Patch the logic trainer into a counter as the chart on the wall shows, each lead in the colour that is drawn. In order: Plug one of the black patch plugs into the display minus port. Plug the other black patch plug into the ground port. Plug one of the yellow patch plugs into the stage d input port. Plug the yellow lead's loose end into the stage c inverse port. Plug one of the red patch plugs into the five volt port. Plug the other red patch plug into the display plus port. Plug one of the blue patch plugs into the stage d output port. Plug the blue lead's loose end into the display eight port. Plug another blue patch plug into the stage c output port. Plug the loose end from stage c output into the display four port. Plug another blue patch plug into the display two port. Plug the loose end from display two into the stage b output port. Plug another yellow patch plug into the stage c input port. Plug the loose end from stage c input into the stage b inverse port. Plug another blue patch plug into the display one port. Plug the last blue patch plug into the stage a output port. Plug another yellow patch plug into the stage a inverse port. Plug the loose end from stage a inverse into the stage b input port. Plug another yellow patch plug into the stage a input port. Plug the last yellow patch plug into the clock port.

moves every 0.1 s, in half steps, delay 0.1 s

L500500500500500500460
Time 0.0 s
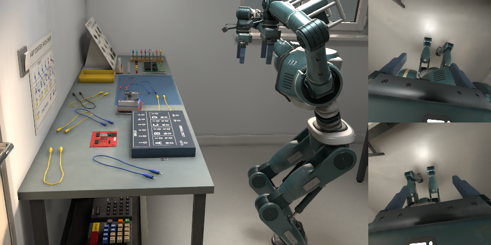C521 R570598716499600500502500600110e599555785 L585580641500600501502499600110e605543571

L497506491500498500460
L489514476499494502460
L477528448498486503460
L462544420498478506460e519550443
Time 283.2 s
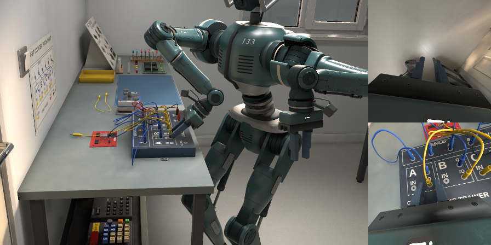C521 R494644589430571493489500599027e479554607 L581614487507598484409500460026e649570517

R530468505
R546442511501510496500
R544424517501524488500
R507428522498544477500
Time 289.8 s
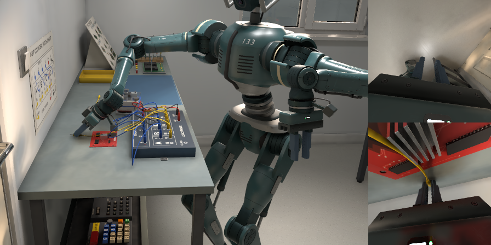C521 R398655609429571504495501400010e450575669 L581614487507598484409500460026e649570517

R514420497499490494500
R530394494501476488500
R554390488503456478500e511434574 Le498500499
R575398485505438467500e517440579
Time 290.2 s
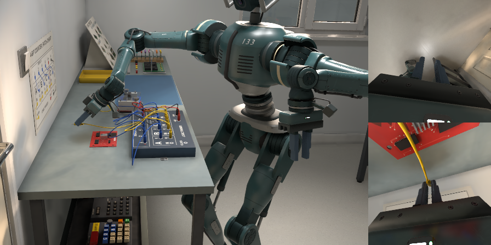C521 R402637608433575496506500400010e451565681 L581614487507599484409500460026e649570517

R590416483510430463500e520454568
R596432485513426466500e517468547
R603452486519426467500e511476527
R603466489523426469500e505476503
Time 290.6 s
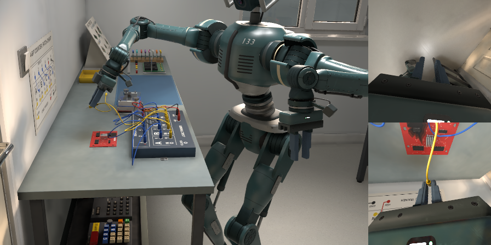C521 R420620605461589476553500415010e454557691 L581614487507598484409500460026e649570517

R605478490526426472500
R604484492530428477500
R603488496532428481500
R602492498534426484500
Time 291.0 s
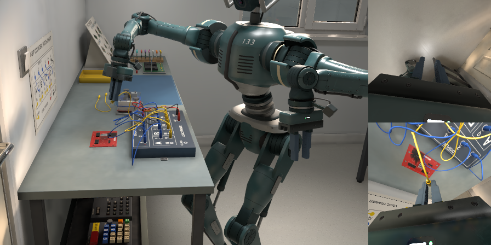C521 R441616603489598482588501452010e453553686 L581614487507598484409500460026e649570517

R599496499535428490500
R599498499538428494500e493472421
R594498500539430499500e498468410
R591498500538430504500
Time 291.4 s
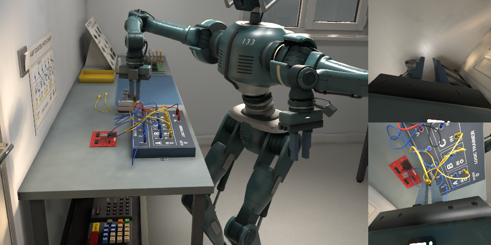C521 R462615603499600505600500503010e452548671 L581614487507598484409500460026e649570517

R588500498537430510500
R586500497534430513500
R582502497531430518500
R578502494529430522500e545474378
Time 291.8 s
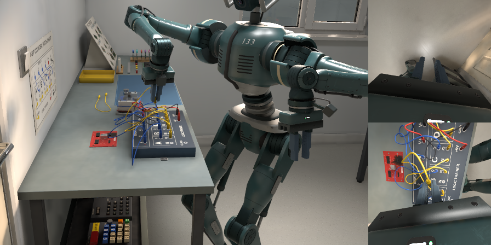C521 R480615602483595527586501551010e455543648 L581614487507598484409500460026e649570517

R573504491528430526500
R570508489524430528500e581464374
R561520488519430532500e594466380
R547536488515432532500e594490392
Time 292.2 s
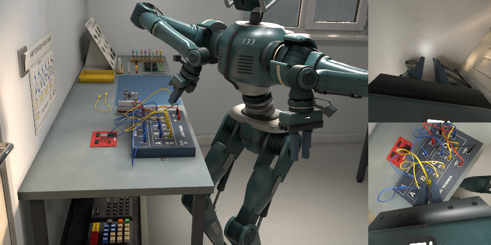C521 R496616600451583527549501587010e471536622 L581614487507598484409500460026e648570517

R530572487508444527500
R511596491506460521500e549570422
R475588498503478509500e508564467
R449562505
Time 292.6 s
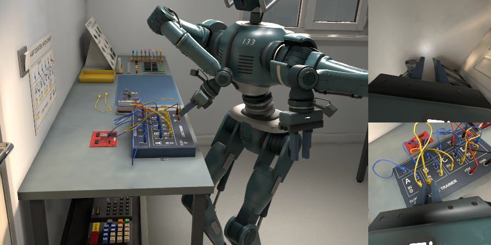C521 R501631598430571510515500599010e482546607 L581614487507598484409500460026e649571517

R447530508498500499500
R463512505
R483502501
hold
